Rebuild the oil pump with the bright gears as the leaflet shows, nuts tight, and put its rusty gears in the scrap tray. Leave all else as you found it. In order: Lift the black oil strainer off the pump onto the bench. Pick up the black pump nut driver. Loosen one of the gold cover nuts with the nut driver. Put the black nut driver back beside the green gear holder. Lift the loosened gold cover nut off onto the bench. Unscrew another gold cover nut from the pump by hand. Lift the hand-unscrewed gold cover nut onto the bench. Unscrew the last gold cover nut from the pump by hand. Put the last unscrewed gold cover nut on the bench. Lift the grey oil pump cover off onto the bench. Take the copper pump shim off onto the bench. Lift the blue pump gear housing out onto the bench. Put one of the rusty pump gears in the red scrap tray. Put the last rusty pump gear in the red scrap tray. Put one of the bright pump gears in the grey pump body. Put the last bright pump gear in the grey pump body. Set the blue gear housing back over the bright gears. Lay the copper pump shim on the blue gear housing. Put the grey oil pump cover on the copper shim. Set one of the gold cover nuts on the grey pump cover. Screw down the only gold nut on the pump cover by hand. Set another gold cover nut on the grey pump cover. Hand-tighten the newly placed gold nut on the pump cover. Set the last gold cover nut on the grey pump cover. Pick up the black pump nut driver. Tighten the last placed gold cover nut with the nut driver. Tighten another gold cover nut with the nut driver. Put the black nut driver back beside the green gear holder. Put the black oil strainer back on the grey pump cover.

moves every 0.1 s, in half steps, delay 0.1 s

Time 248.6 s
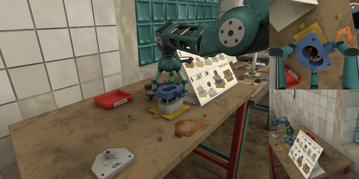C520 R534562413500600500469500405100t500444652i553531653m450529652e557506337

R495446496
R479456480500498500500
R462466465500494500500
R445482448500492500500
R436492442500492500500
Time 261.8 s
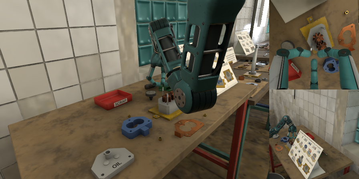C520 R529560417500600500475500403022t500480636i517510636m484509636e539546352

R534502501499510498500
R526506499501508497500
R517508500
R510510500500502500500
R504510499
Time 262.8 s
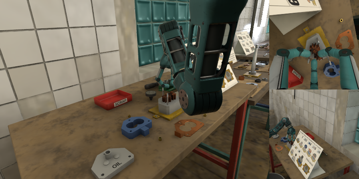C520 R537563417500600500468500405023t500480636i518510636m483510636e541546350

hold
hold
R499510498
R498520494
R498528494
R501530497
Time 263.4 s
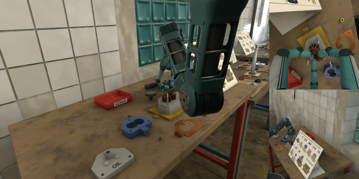C520 R536565416500600500468500405023t500480636i518510636m483510636e541546347

R500526500
R500518500
hold
hold
R500500500
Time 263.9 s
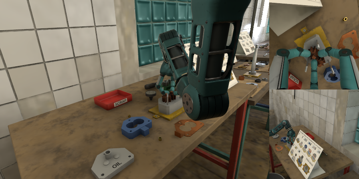C520 R536570416500600500468500405023t500480636i518510636m483510636e542546344

Rt500505500i496498500m504498500
hold
Rm504498500
Rt500504500i496498500m504498500
Ri496498501m504498501
Rt500504501m504498501
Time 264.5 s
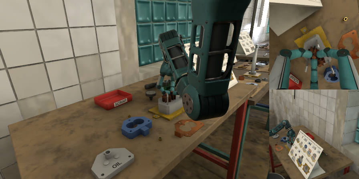C520 R536570416500600500468500405012t500486636i513508636m488507636e542546344

Rt500498500i496498500m499500500
Rt500500499i499499499m501499499
Rt500503497i495497496m505497496
Rt500507496i492495493m510494493
Ri493496494m508495494
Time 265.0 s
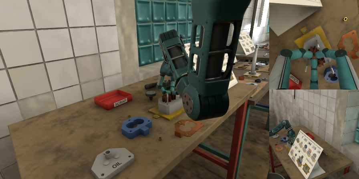C520 R536570416500600500468500405007t500488636i510506636m490506636e542546344

Rt500505497i493496495m507496495
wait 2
R500486500
R500472500
R501462502t500505497m508496495
R500460500
R500456500t500506496i492496494m509495494
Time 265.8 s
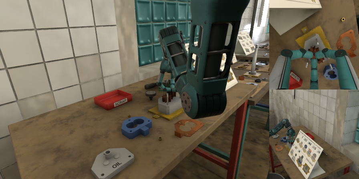C520 R537565416500600500468500405007t500488636i510506636m490506636e541546348

R498456501500500500500i491495494m510495493
R492454503t500507495i490494493m511494492
R482456505500498500500
R456462513500494500500m511494492
R428472522500492500500m511494492
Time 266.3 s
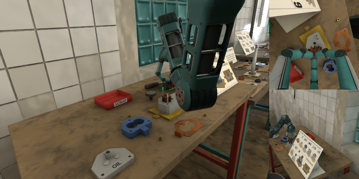C520 R534554417500600500469500405007t500488635i510506636m490506636e538544358

R405486528500494500500
R395498530
R390508531500508500500
R392514533500518500500
R393516531500526500500
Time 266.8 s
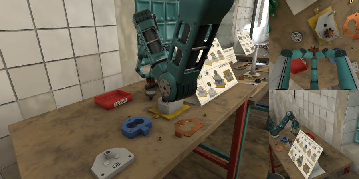C520 R509552424501600500469500405007t500488635i510506636m490506636e525540367

R393518531501532502500
R393518531501532502500
R393520531501530502500
R395522530501524502500
R399524530501520502500
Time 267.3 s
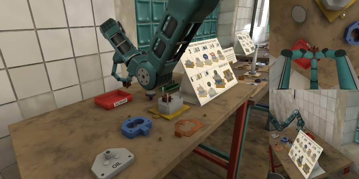C520 R482558433501600500445500416007t500488635i510506636m490506636e509531376

R410526525500512500500
R423526521501508502500
R442530518
R459528514499502503500
R478526507
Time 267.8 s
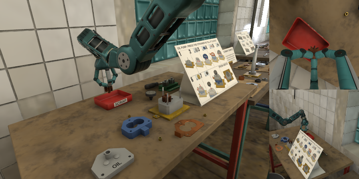C520 R462565439501600500438500421007t500488635i510506636m490506636e497520381

R491520504
R498512501
R500504500
hold
Rm511495492
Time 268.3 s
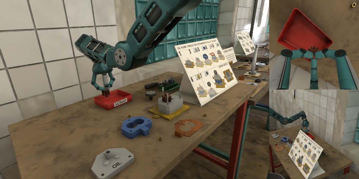C520 R460569439500600499438500422007t500488635i510506636m490506636e497520381

R500500500m511495492
Rm511495492
Rm511495492
Rm511495492
Rm511495492
R502506503m511495492
R504516507t500507496m512495492
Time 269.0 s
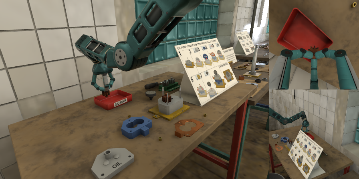C520 R460570440500600499438500422007t500488635i510506636m490506636e497520381

R506526505m512495492
R504532502m512495491
R502532499m512495491
R499528498m512495491
R499520498m512495491
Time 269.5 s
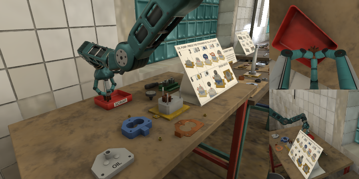C520 R461577440500600499438500422007t500488636i510506636m490506636e497520381

R500512500m512495491
R500504500m512495491
R500502500m512495491
Rm512495491
Rm512495491
Rt500505497i493496495m509496494
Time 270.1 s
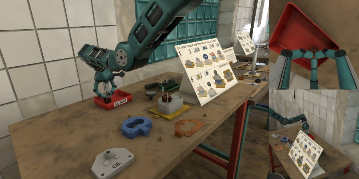C520 R460579440500600499438500422007t500488636i510506636m490506636e497520381

Rt500502499i497498498m503499498
Rt500499500i501500500m499500500
hold
Rt500498500i502501500m498501500
Rt500497500i502501500m498501500
Rt500494500i506503500m494503500
Rt500488501i511506500m489506500
Rt500487500i510506500m488507500
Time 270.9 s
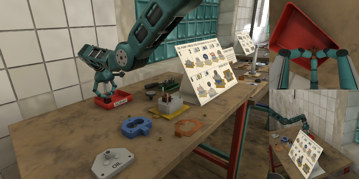C520 R460579440500600499438500422021t500480636i516509636m484509636e497520381

Rt500489501m490506500
Rt500493501i504502501m494504501
Rt500501501i500500501m501500501
Rt500505500m503498500
Ri498499500m504498500
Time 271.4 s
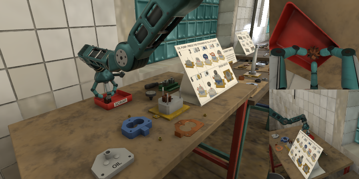C520 R460579440500600499438500422037t500472637i522513637m476514636e497520381

Rt500503500
hold
Rt500501500
Rt500501499i497498499m502499499
Rt500503498i494497497m505497498
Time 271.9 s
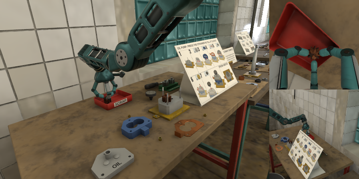C520 R460579440500600499438500422033t500475637i521512637m479512636e497520381

Rt500501498i497498498m503498498
Rt500502499i496498498m503498499
Rt500499501i503502502m497502502
hold
hold
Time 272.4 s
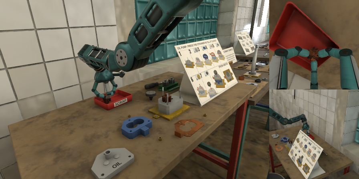C520 R460579440500600499438500422030t500476636i520511636m480512636e497520381

hold
hold
R500486500
R503472501t500504500i497498500m503499500
R515466494t500502500i498499499m502499499
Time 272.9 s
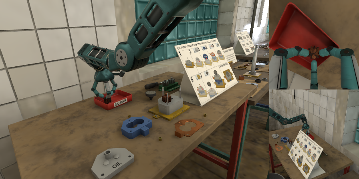C520 R460576440500600499438500422031t500476636i521512637m479512637e498520381

R533466488t500505498i494497497m506497497
R556468476500496500500t500499500i499499500m501499500
R577468467500494500500t500503499i496497498m504498498
R596472459499488498500t500500501i501500501m500500501
R603470456499480498500t500502499i497498499m503498499
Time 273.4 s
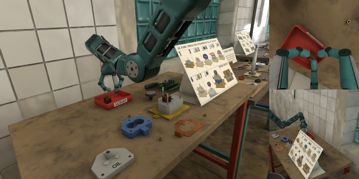C520 R476568434500600500441500419021t500480636i516509635m484510635e509531374

R606472457499472498500t500500501i502501502m499501502
R606474457500468500500
R606476457499468498500t500499501i502501501m498501501
R605476455499468498500
R605478455499474498500
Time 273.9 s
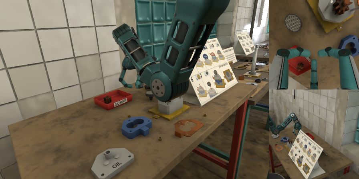C520 R503561422500600500465500406024t500480636i517510636m483510636e527542362

R603484456500482500500
R600492459500494500500
R591500463499502498500
R572514471499508498500
R550526478499508498500
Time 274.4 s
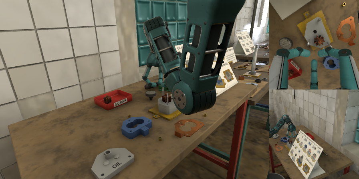C520 R526560412500600500470500405024t500480636i517510636m482510636e539546349

R530532487
R513532494
R502532499
R500528500
R500524500
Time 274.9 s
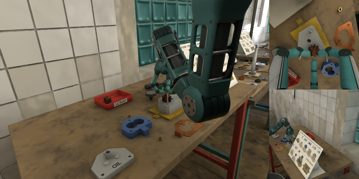C520 R530568411500600500468500405024t500480636i517510636m482510636e542547342

R500518500t500503500i498499500m502499500
R500510500t500505500i496498500m504498500
Rt500505500i496498500
Rt500504500i496498500m504498500
Rt500504500i496498500m504498500
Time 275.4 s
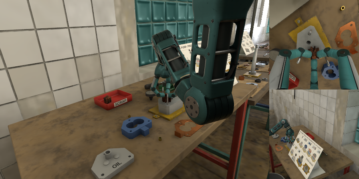C520 R530570411500600500468500405015t500485636i514508636m486508636e542547340

Rt500504500i496498500m504498500
Rt500504500i496498500m504498500
Rt500499500i499500500m501500500
Rt500502498i496498497m504498497
Rt500506495i492495493m508495493
Rt500508494i489494491m511494491
